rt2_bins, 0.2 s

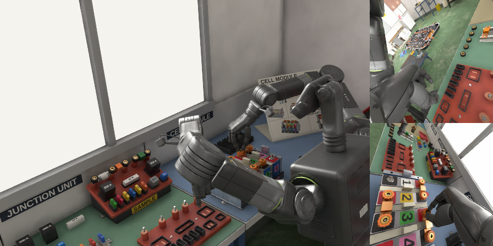R 443 -25 991, -1 1 -100, 57 82 0, 0, tips 15 35 124, 16 55 125, 7 44 74, -10 40 66, -22 39 60. L 327 330 1004, 0 0 -100, 83 -56 0, 20, tips 15 -22 124, 15 -71 126, 7 -43 74, -10 -40 66, -22 -39 59. Base. Camera -412 1020 1724, 68 -61 -41, -69 -72 -8

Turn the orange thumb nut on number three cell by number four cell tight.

0 128 128 128 127 128 59 246 128 128 128 128 129 128 128 128 128 128 128 128 128 128 128 128 128 128 128 128 128 201 128 128 128 128 128 128 128 128 128 128 128 128 128 128 128 128 128 128
